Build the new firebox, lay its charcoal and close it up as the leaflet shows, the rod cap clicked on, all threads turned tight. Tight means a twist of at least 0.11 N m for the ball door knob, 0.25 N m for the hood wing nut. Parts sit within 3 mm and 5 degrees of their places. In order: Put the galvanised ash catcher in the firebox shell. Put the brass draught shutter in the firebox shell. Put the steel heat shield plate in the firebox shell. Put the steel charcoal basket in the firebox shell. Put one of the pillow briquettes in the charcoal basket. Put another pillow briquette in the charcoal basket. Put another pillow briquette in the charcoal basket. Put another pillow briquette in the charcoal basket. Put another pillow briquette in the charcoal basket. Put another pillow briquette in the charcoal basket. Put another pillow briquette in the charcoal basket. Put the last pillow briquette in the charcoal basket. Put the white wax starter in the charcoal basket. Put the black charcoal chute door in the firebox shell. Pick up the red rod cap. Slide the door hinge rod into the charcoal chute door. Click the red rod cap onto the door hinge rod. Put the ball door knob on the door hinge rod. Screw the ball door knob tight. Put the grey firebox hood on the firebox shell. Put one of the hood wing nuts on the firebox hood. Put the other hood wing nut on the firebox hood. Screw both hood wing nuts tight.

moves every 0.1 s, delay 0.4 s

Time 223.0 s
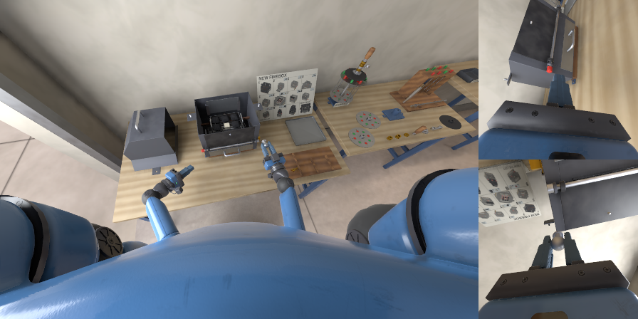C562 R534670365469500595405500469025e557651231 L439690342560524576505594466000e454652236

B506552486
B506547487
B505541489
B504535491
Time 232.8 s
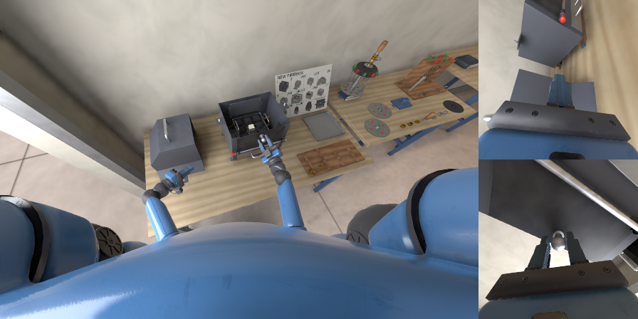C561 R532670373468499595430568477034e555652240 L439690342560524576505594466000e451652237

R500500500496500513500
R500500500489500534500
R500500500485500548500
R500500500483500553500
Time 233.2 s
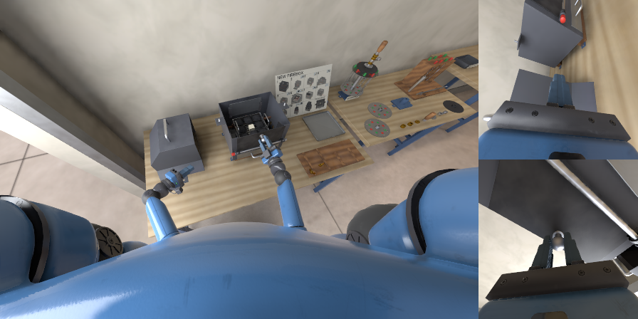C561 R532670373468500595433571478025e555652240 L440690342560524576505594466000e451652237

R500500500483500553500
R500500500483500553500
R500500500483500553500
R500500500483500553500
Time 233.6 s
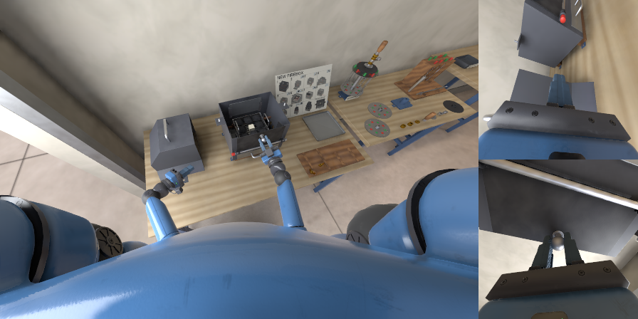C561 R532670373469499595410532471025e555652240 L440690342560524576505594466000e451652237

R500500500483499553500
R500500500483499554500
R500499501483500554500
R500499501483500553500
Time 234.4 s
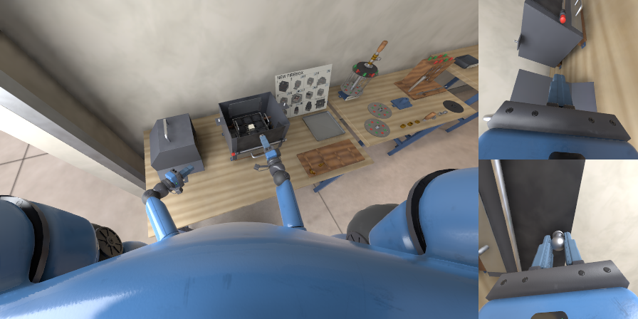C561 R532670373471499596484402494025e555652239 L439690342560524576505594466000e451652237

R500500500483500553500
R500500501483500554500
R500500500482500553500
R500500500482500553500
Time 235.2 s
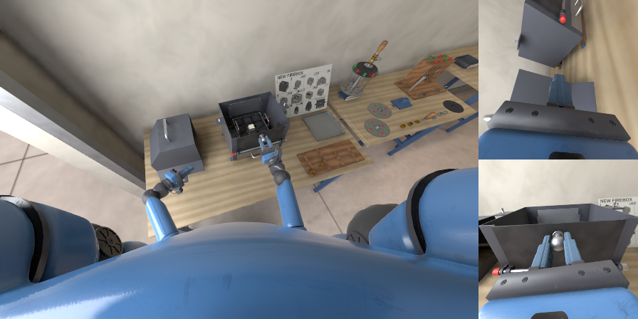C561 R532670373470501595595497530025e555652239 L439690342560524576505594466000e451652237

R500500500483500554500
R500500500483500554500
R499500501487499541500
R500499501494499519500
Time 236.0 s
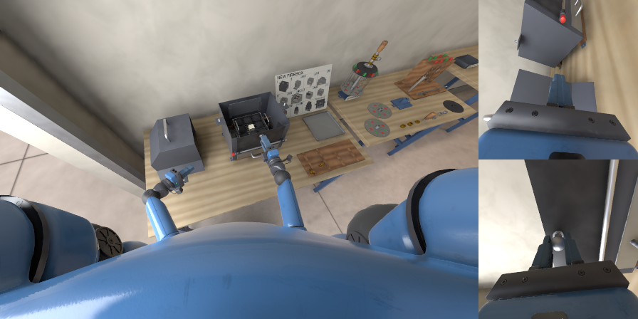C561 R532670373469500595496600499025e555652240 L439690342560524576505594466000e451652237

R500500500500500500509
hold
hold
hold
hold
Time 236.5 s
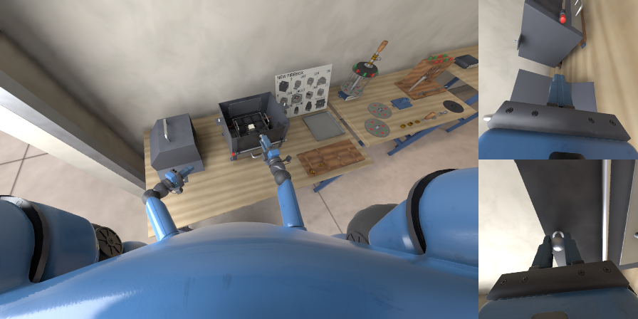C561 R532670373469500595492600497025e555652240 L439690342560524576505594466000e451652237

R500499500504500487500
R500499500511500466500
R500500500516500452500
R500500500517500448500
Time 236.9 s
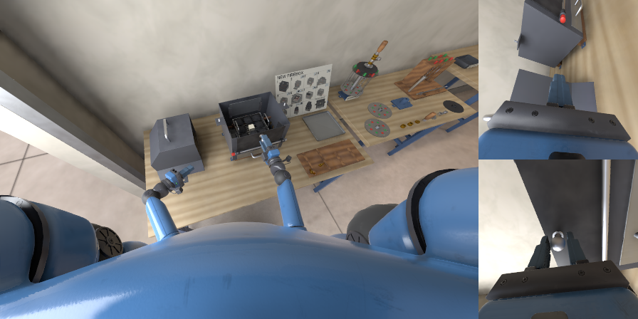C562 R532670373469500595492600497034e555652240 L440690342560524576505594466000e451652237

R500499500517500447500
R500499500517500447500
R500500500518500446500
R500500500518500447500
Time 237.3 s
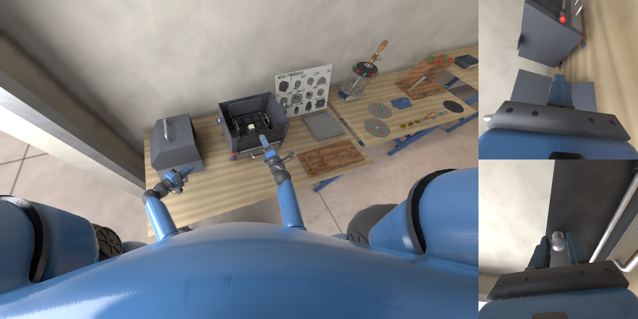C561 R532670373469501595544588514034e555652240 L439690342560524576505594466000e451652237

R500499500517500447500
R500499500517500446500
R500500500517500447500
R500500500517500447500
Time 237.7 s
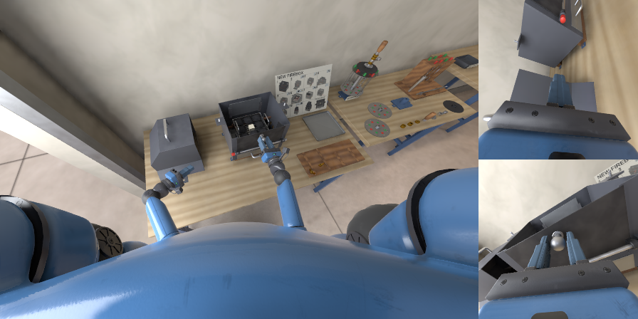C561 R532670373470501595593522529034e555652239 L439690342560524576505594466000e451652237

R500500500518500447500
R500500500518500447500
R500500500517500446500
R500500500517500446500
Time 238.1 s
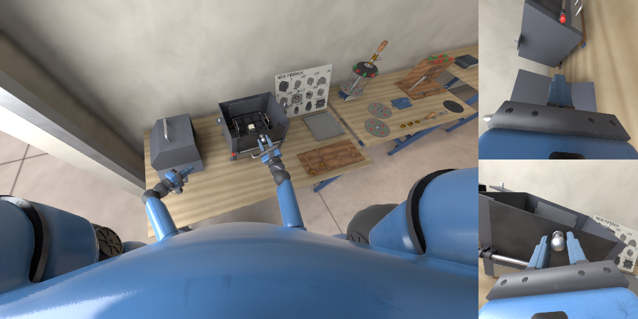C561 R532670373470501595577441524034e555652239 L439690342560524576505594466000e451652237

R500500499518500447500
R500500499518500447500
R500500500517500447500
R500500500517501447500
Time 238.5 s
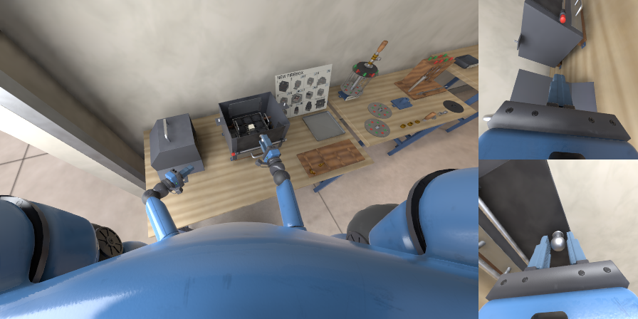C562 R532670373470500595507400502034e555652240 L439690342560524576505594466000e451652237

R500499500517501447500
R499500500517500446500
R500500500517500446500
R500500500517500447500
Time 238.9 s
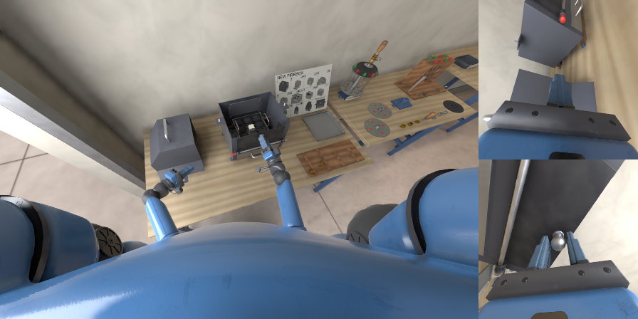C561 R532670373470499595433429478034e555652240 L439690342560524576505594466000e451652237

R500500500517500447500
R500500500517500447500
R500500500513500459466
R500499500506500481500
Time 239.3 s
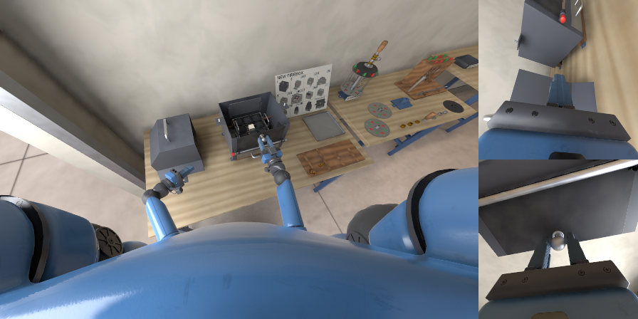C561 R532670373469499595405507469034e555652240 L440690342560524576505594466000e451652237

hold
hold
hold
hold
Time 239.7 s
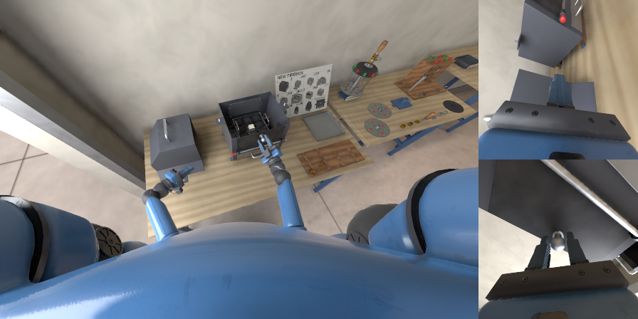C561 R532670373469500595432570478034e555652240 L439690342560524576505594466000e451652237

R500500500497500512500
R500500500490500534500
R500500500484500549500
R500500500483500553500
R500500500483500553500
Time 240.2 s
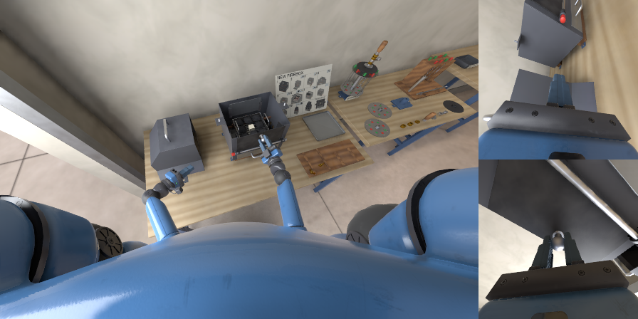C562 R532670373469500595431569477025e555652240 L440690342560524576505594466000e451652237

R500500500483500553500
R500500500483500553500
R500500500483499553500
R500500500483499553500
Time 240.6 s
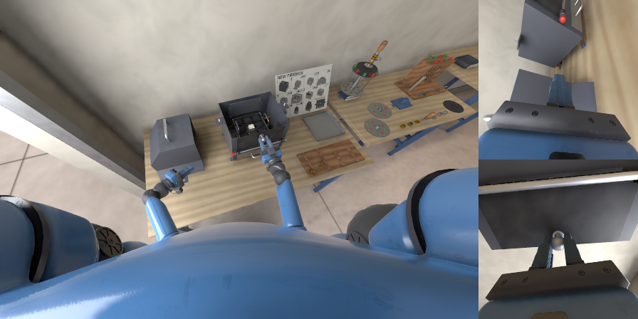C561 R532670373469499595405500469025e555652240 L439690342560524576505594466000e451652237

R500500500483500553500
R499500500483500553500
R499500500483499554500
R499500500483499554500
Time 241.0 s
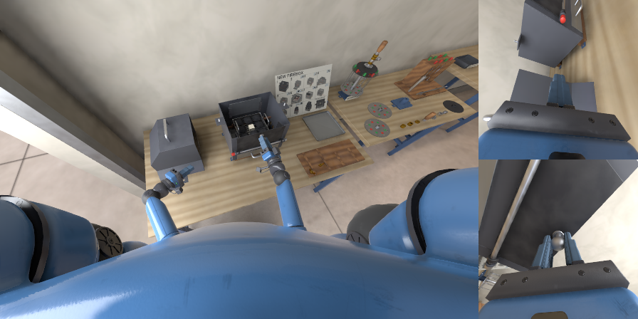C561 R532670373470499595438424479025e555652240 L439690342560524576505594466000e451652237

R500499500483500553500
R500499500483500553500
R500499500483500553500
R500499500483500553500
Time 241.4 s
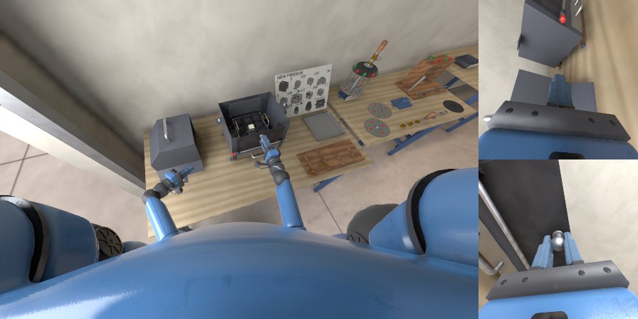C561 R532670373470499596514401504025e555652240 L439690342560524576505594466000e451652237

R500499500483500554500
R500499500483500554500
R500499500483500553500
R500499500483500553500
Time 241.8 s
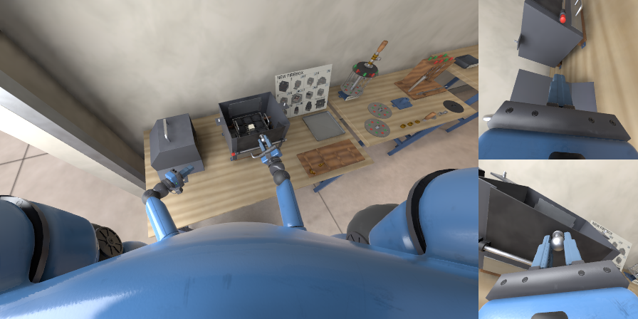C562 R532670373470501596580446525025e555652239 L439690342560524576505594466000e451652237

R500499500483500554500
R500499500483500554500
R500499500483500553500
R500499500483500553500
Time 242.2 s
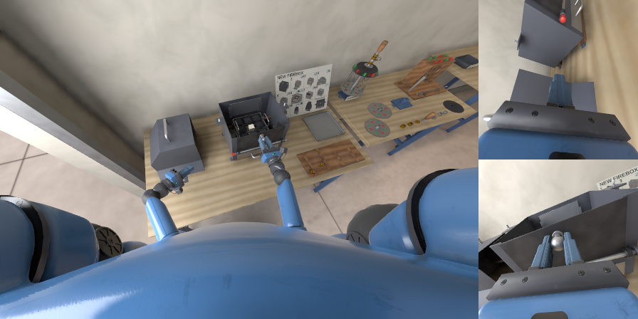C562 R532670373470501595591529529025e555652240 L439690342560524576505594466000e451652237

R500499500483500554500
R500499500487500541500
R500499500494500519500
hold
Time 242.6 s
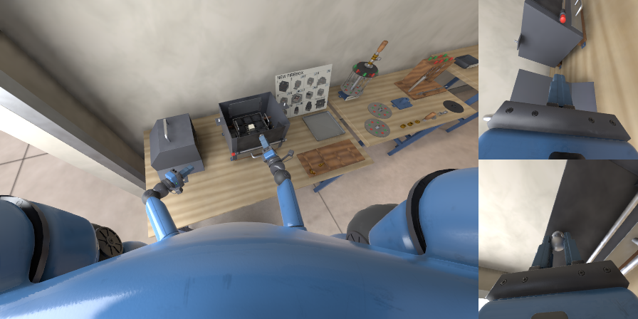C561 R532670373469501595539591512025e555652240 L440690342560524576505594466000e451652237

hold
R500500500500500500510
R500500500500500500509
hold
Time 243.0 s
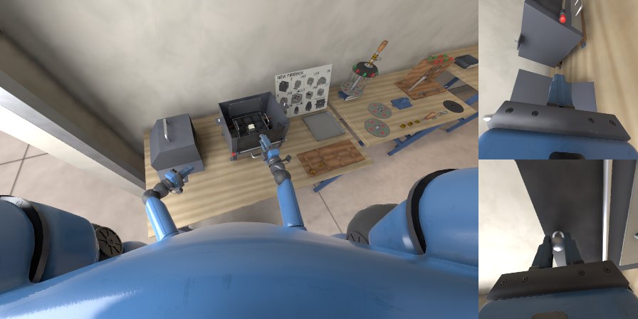C562 R532670374469500595492600497025e555652240 L439690342560524576505594466000e451652237

hold
R500499500501500496500
R500499500507500478500
R500500499514500458500
R500500499517500449500
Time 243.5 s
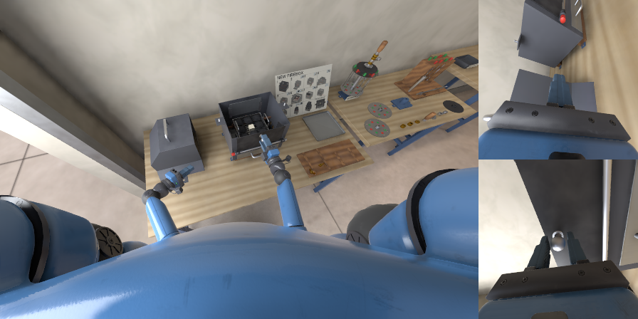C561 R532670374469500595492600497035e555652240 L439690342560524576505594466000e451652237

R500500500517500447500
R500499500517500446500
R500499500518500447500
R501500500518500447500
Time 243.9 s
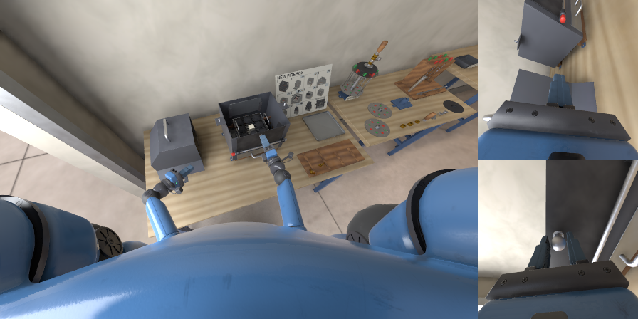C561 R532670373469501595535593511034e555652240 L439690342560524576505594466000e451652237

R501500500517500447500
R500499500517500446500
R500499500517500447500
R500500500517500447500
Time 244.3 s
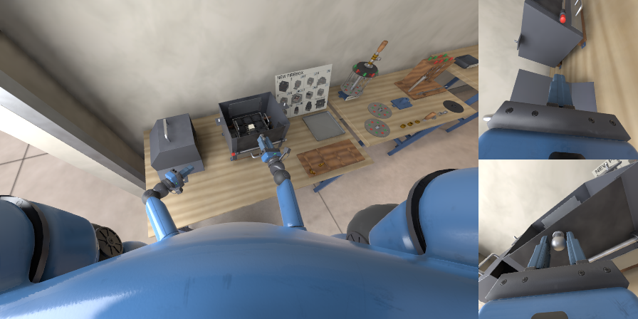C561 R532670373470501595590533528034e555652240 L439690342560524576505594466000e451652237

R500500500518500447500
R500500500518500447500
R500500500517500446500
R500500500517500446500
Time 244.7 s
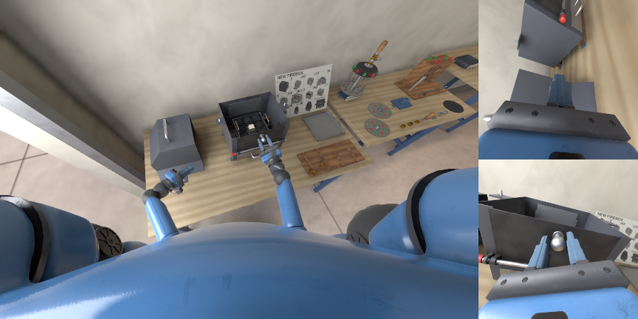C561 R532670373470501595583450526034e555652240 L439690342560524576505594466000e451652237

R500500500517500447500
R500500500517500447500
R500500500518500447500
R500500500518500447500
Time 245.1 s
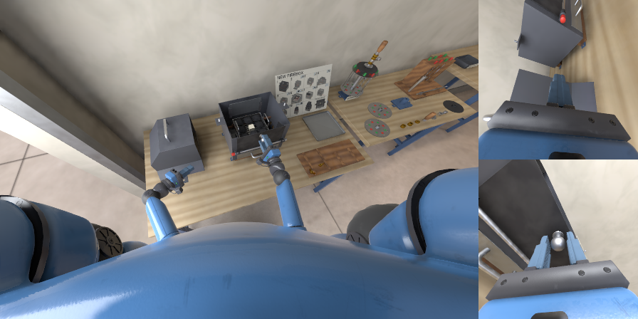C562 R532670373470500595517402505034e555652240 L439690342560524576505594466000e451652237

R500500500517500447500
R500500500517501446500
R500500499517501447500
R499500499517500447500
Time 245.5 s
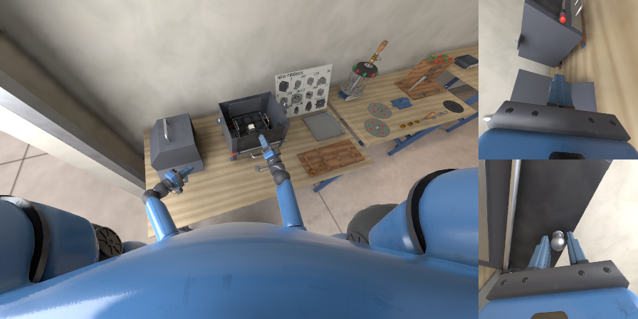C561 R532670374470499595441422480034e555652240 L439690342560524576505594466000e451652237

R500499500517500446500
R500499500517500447500
R500500500516500451466
R500500500510500469500
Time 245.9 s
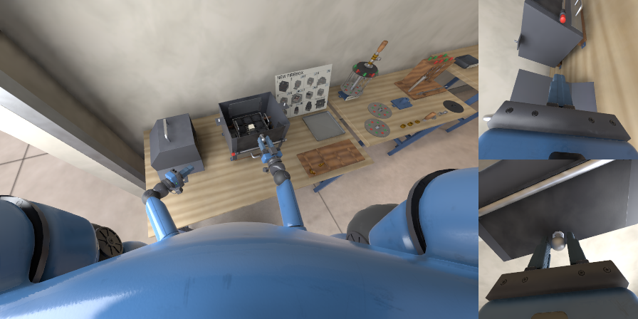C562 R532670373469499595405496469034e555652240 L439690342560524576505594466000e451652237

hold
hold
R500500500499500504500
R500500500493500523500
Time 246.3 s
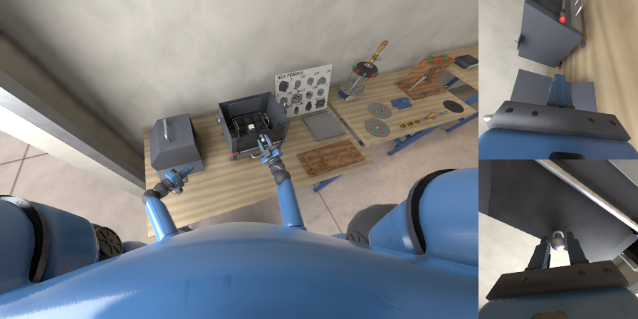C561 R532670373469500595430568477034e555652240 L439690342560524576505594466000e451652237

R500500500486500543500
R500500500483500552500
R500500500483500553500
R500500500483500553500
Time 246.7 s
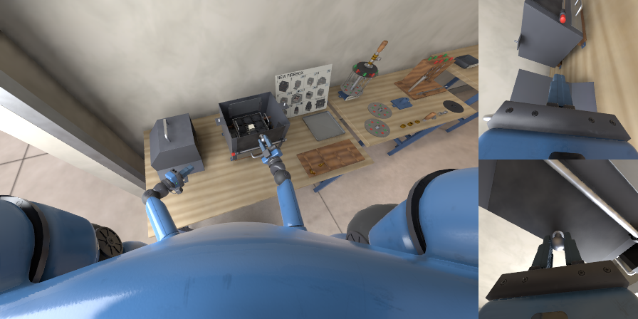C561 R532670374469499595428566477025e555652240 L440690342560524576505594466000e451652237

R500500500483500553500
R500500500483499553500
R500500500483499553500
R500500500483500553500
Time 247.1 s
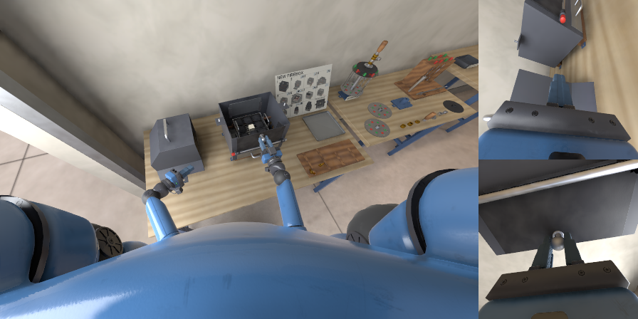C561 R532670374469499595405489469025e555652240 L439690342560524576505594466000e451652237

R499500500483500554500
R499500500483500554500
R499500500483499553500
R500499500483499553500
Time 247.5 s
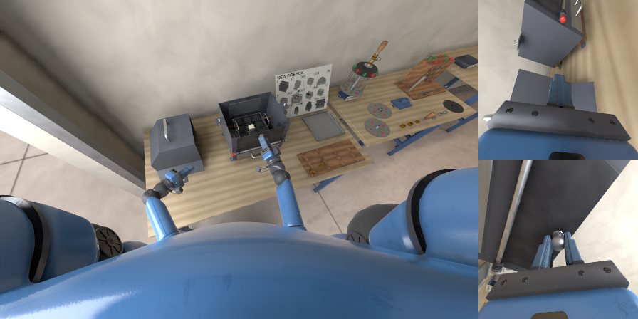C561 R532670374470499595446418482025e555652240 L440690342560524576505594466000e451652237

R500499500483500553500
R500499500483500553500
R500499500483500554500
R500499500483500554500
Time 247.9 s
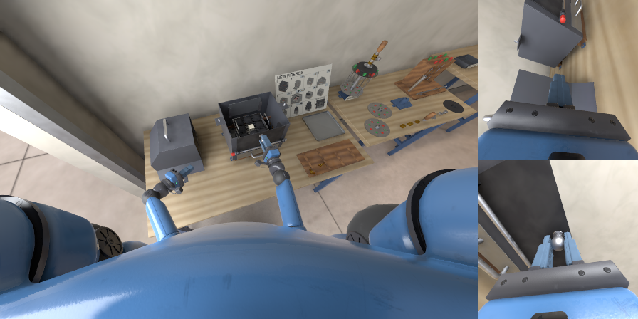C561 R532670374470500595524403507025e555652240 L439690342560524576505594466000e451652237

R499499500483500553500
R500499500483500553500
R500499500483500553500
R500499500483500553500
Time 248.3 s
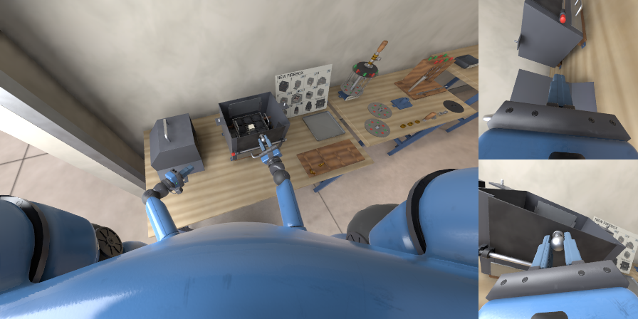C561 R532670374470501595586456527025e555652240 L439690342560524576505594466000e451652237

R500499500483500553500
R500499500483500554500
R500499500483500554500
R500499500483500554500
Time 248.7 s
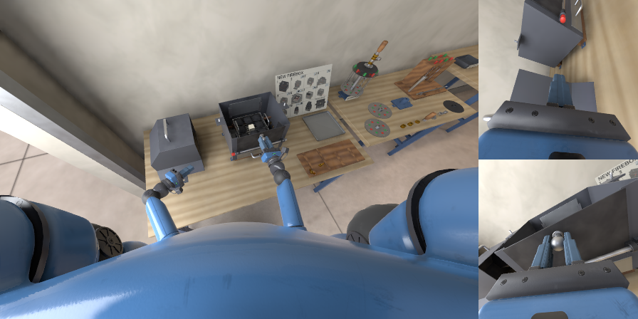C562 R532670374470501595588539528025e555652240 L440690342560524576505594466000e451652237

R500499500484500549500
R500499500490500530500
R500500500497500511500
hold
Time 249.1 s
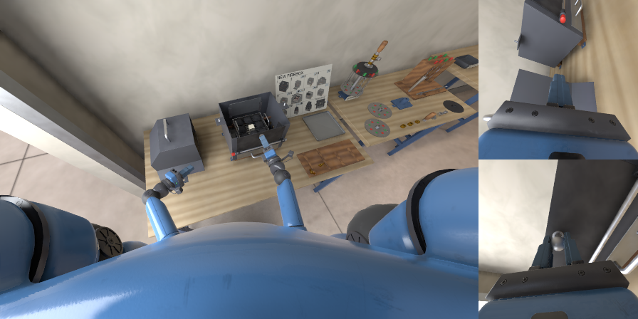C561 R532670374469501595529595509025e555652240 L439690342560524576505594466000e451652237

hold
hold
R500500500500500500510
R500500500500500500509
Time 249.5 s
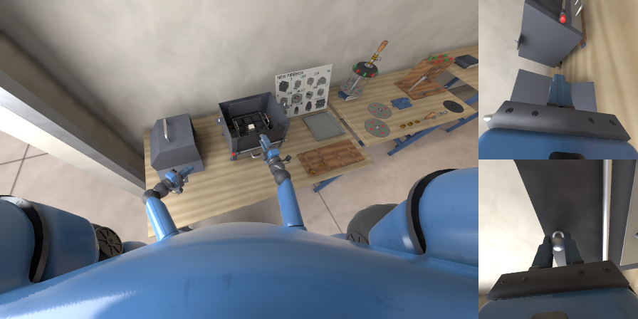C561 R532670374469500595492600497025e555652240 L440690342560524576505594466000e451652237

hold
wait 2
R500499500
R500499500501500496500
R500499500507500477500
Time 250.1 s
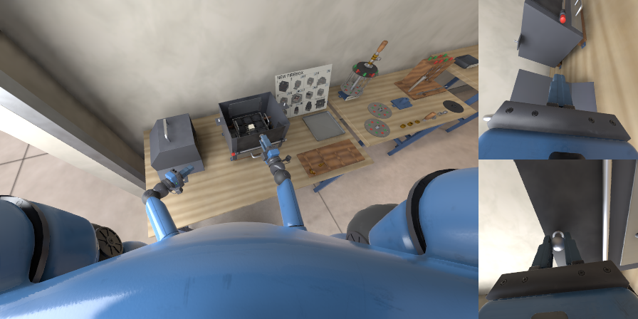C561 R532670374469500595492600497029e555652240 L439690342560524576505594466000e451652237

R500500500514500457500
R500500500517500449500
R500499500517500447500
R500499500517500446500
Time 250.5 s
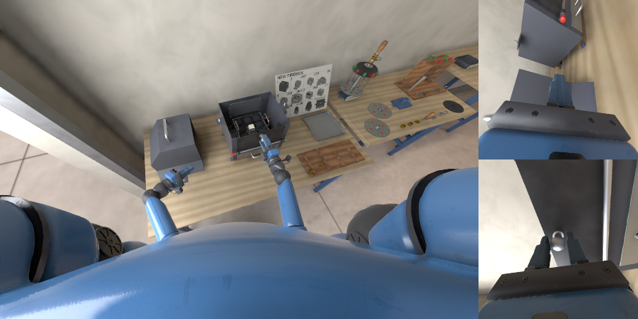C562 R532670374469500595494600498034e555652240 L439690342560524576505594466000e451652237

R500500500518500447500
R500500500518500447500
R500499500517500447500
R500499500517500446500
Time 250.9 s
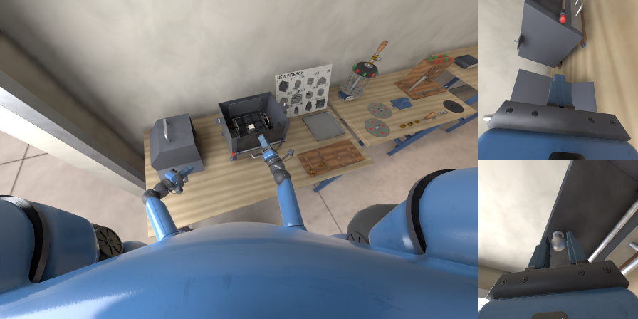C562 R532670374469501595561577519034e555652240 L439690342560524576505594466000e451652237

R501500500517500447500
R501500500517500447500
R500500500518500447500
R499500500518500447500
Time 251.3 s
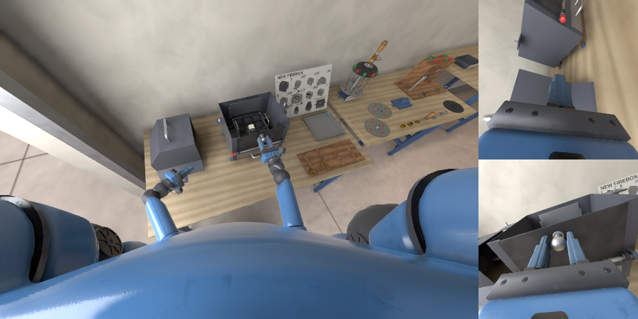C561 R532670374470501595595501530034e555652240 L439690342560524576505594466000e451652237

R500500500517500446500
R500500499517500446500
R500500499517500447500
R500500500517500447500
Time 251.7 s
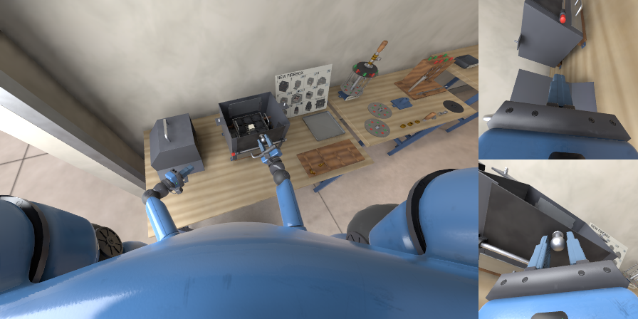C561 R532670374470500595563425520034e555652240 L439690342560524576505594466000e451652237

R500500500518500447500
R500500500518500447500
R500500500517500447500
R500500500517501447500
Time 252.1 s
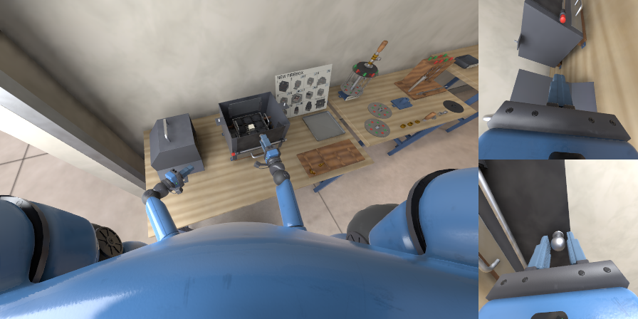C561 R532670374470499595487401495034e555652240 L439690342560524576505594466000e451652237

R500499500517501447500
R500500500517500446500
R500500500517500446500
R500500500517500447500
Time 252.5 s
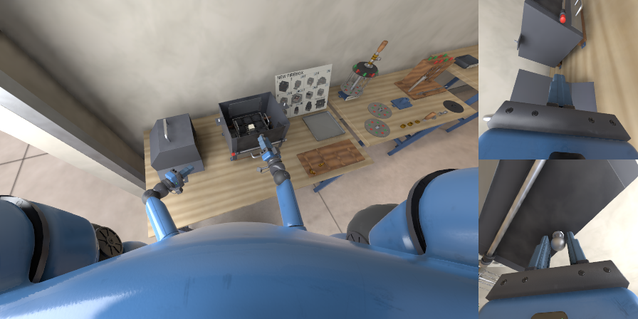C562 R532670374469499595420446474034e555652240 L439690342560524576505594466000e451652237

R500500500516500451466
R500500500510500470500
R500499500503500490500
hold
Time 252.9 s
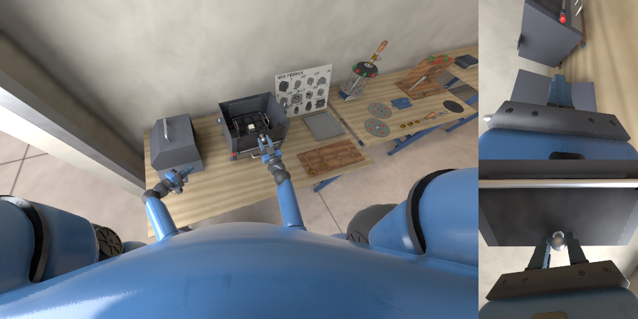C561 R532670374469499595409528470034e555652240 L439690342560524576505594466000e451652237

R500500499500500500500
hold
R500500500499500504500
R500500500493500523500
